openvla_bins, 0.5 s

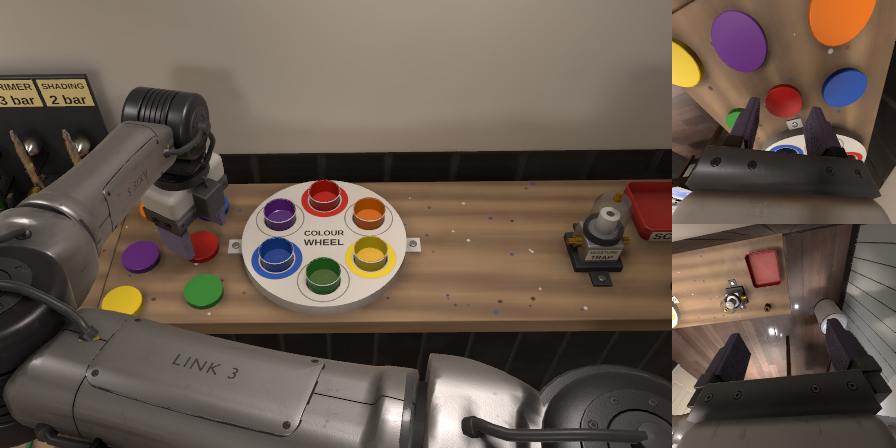R 500 -195 601, 1 66 75, 100 -4 2, 94. L -180 7 796, 1 67 74, 50 -65 57, 56. Base. Camera 637, -1 -66 -75

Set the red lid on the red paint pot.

128 128 128 128 128 128 255 128 132 133 128 128 128 151 128 128 128
